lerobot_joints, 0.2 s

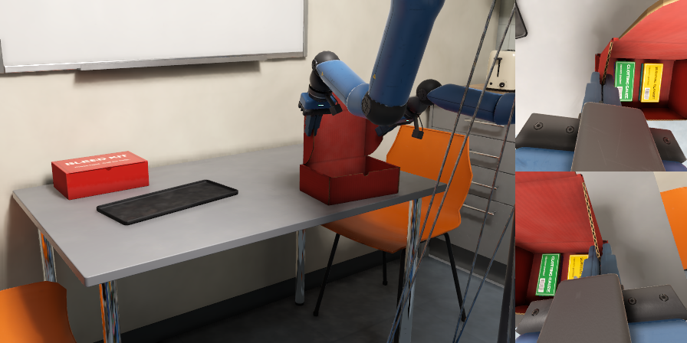R joints 1 -18 115 -6 -45 7, 492 -242 911, 77 -9 -63, -12 -99 0, 6. L joints -24 15 93 0 -83 0, 574 -1 933, 39 -17 -91, -40 -91 0, 6. Torso joints 746. Base. Camera -536 1207 1265, 72 -64 -27, -67 -74 0
{"right_j1.pos": 1.5, "right_j2.pos": -18.4, "right_j3.pos": 114.6, "right_j4.pos": -5.9, "right_j5.pos": -45.4, "right_j6.pos": 7.4, "right_grip.pos": 7, "left_j1.pos": -23.7, "left_j2.pos": 15.5, "left_j3.pos": 92.8, "left_j4.pos": 0.0, "left_j5.pos": -83.3, "left_j6.pos": -0.2, "left_grip.pos": 7, "t1.pos": 746.5, "forward.pos": 0.0, "left.pos": 0.0, "turn_left.pos": 0.0}

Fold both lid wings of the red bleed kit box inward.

{"right_j1.pos": -7.4, "right_j2.pos": -18.9, "right_j3.pos": 111.9, "right_j4.pos": -26.4, "right_j5.pos": -44.0, "right_j6.pos": 33.2, "right_grip.pos": 0, "left_j1.pos": -26.8, "left_j2.pos": 12.8, "left_j3.pos": 94.7, "left_j4.pos": -5.0, "left_j5.pos": -79.7, "left_j6.pos": 11.0, "left_grip.pos": 0, "t1.pos": 746.3, "forward.pos": 0.0, "left.pos": 0.0, "turn_left.pos": 0.0}
